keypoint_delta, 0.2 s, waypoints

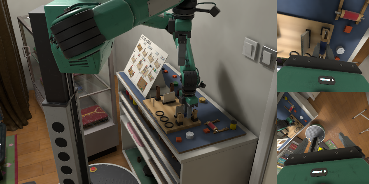R 131 353 875, 0 100 0, -14 0 -99, 110. L 231 831 1238, 1 100 1, 36 0 -93, 21. Base. Camera 911, -1 49 87, 100 2 0

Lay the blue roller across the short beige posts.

R500500500500500500500500500 L499500500498500508505500492 B500500500
